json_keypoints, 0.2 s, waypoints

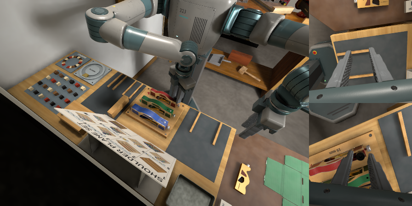R 435 100 95, 0 0 -100, 52 85 0, 34. L 492 407 169, 0 0 -100, 100 -2 0, 40. Base. Camera 870 210 649, -51 -28 -81, -51 86 3
{"right": {"points": [435.3, 100.0, 215.1, 420.8, 77.5, 95.0, 449.1, 123.5, 95.1]}, "left": {"points": [492.3, 407.8, 288.9, 522.1, 406.9, 168.9, 462.3, 407.9, 169.0]}, "base": [0.0, 0.0, 0.000]}

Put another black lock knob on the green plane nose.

{"right": {"points": [451.1, 71.8, 236.2, 440.2, 47.2, 116.2, 460.9, 97.0, 116.2]}, "left": {"points": [492.5, 407.6, 289.0, 522.1, 406.8, 168.9, 462.3, 407.8, 169.1]}, "base": [0.4, -0.3, -0.001]}
